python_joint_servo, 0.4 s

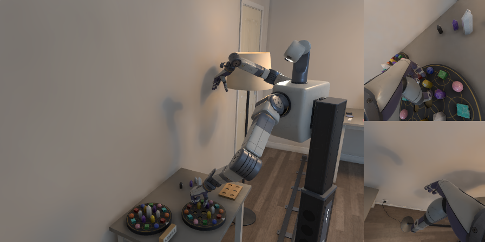R joints 98 23 -70 91 -116 97 -119, 605 -54 572, 0 0 -100, 100 0 0, 96, tips 15 -12 123, 21 106 124, 4 106 125, -13 107 122, -28 104 102. L joints -36 60 -13 108 -5 -37 80, 320 430 44, 1 -1 -100, -95 -32 0, 26, tips 15 -18 124, 15 -76 125, 6 -43 72, -10 -41 63, -21 -39 57. Torso joints 848. Camera -529 1269 886, 72 -62 -30, -66 -75 -2
right.servo_j([1.713, 0.400, -1.222, 1.585, -2.033, 1.700, -2.069])
right.gripper.move(0.096)
right.move_thumb(0.015, -0.012, 0.123)
right.move_index(0.021, 0.106, 0.124)
right.move_middle(0.004, 0.106, 0.125)
right.move_ring(-0.013, 0.107, 0.122)
right.move_little(-0.028, 0.104, 0.102)
left.servo_j([-0.623, 1.040, -0.235, 1.879, -0.081, -0.637, 1.389])
left.gripper.move(0.026)
left.move_thumb(0.015, -0.018, 0.124)
left.move_index(0.015, -0.076, 0.125)
left.move_middle(0.006, -0.043, 0.072)
left.move_ring(-0.010, -0.041, 0.063)
left.move_little(-0.021, -0.039, 0.057)
torso.move(0.848)

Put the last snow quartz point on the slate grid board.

left.servo_j([-0.641, 1.057, -0.219, 1.902, -0.073, -0.647, 1.395])
left.gripper.move(0.027)
left.move_thumb(0.015, -0.018, 0.125)
left.move_index(0.015, -0.077, 0.125)
left.move_middle(0.006, -0.044, 0.074)
left.move_ring(-0.010, -0.041, 0.066)
left.move_little(-0.021, -0.040, 0.059)
